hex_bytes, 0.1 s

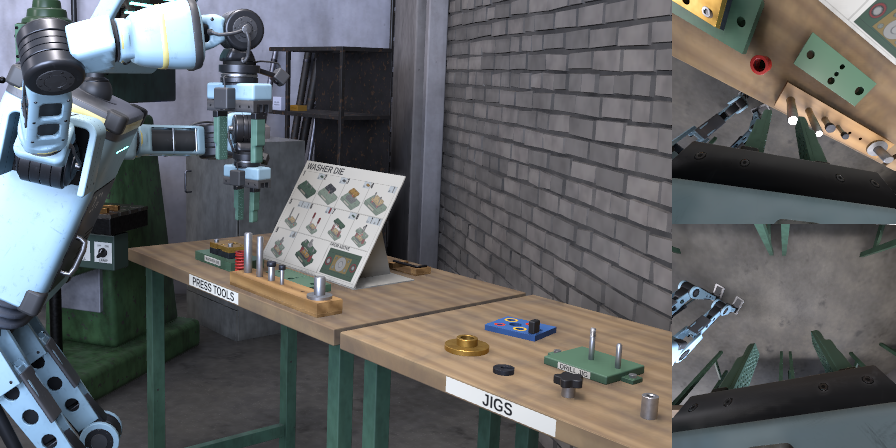R -164 145 1553, 0 100 -1, 78 -1 -63, 74. L -207 348 2146, -1 100 1, 81 1 -59, 35. Base. Camera 514, 0 17 99, 100 -2 0

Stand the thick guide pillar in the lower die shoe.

80080080080080080053E7D9840842800800800AF8800800800
